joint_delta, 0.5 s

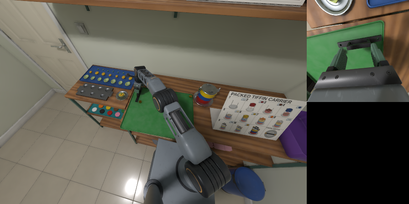R joints -41 73 35 10 64 -56, 546 457 96, 0 21 -98, 100 4 1, 65. Torso joints 547. Base. Head 14 55. Camera 9 185 744, 55 14 -82, 25 -97 0

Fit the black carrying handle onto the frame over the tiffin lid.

R500502496499502500523 B500500500
